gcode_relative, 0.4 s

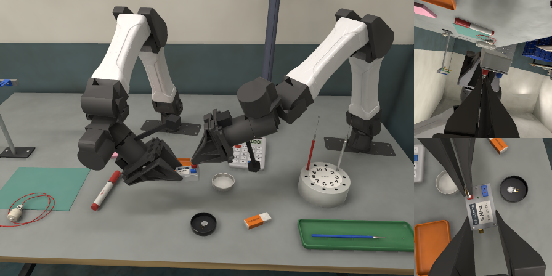R 394 -175 103, -7 60 -80, 99 15 3, 34. L 378 -136 129, 17 -91 -37, 98 21 -6, 4. Camera 939 4 589, -81 -17 -57, -19 98 -1

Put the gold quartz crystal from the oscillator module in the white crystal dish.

T1 G91 G1 X-0.5 Y1.0 Z1.3 A0.5 B0.2 C0.0 S24.2
T2 G91 G1 X-0.4 Y0.9 Z1.7 A-0.1 B0.6 C0.2 S1.9
